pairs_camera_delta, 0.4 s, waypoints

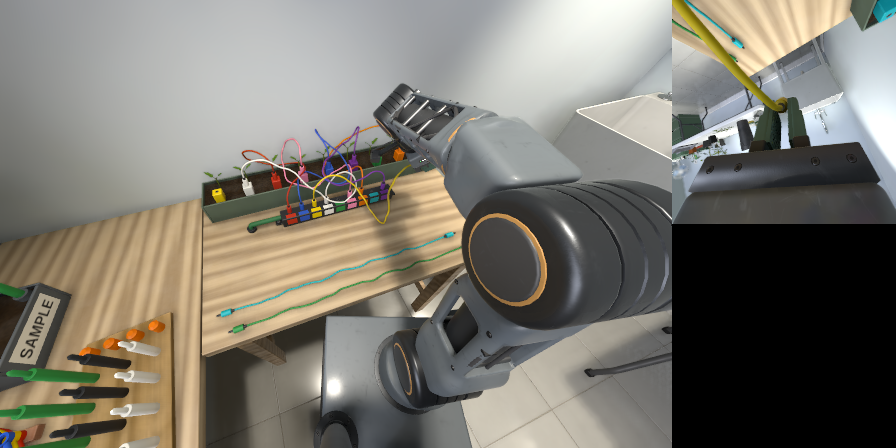R 231 -154 553, 61 27 74, -10 -91 41, 13. Base. Head 1 53. Camera 603, 0 -60 -80

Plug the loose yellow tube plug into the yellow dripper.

position x=-150 y=-41 z=-32 rotation rx=+4.4 ry=-6.3 rz=+18.9 grip=-13 | base forward=+0 left=+0 turn_left=+0.0
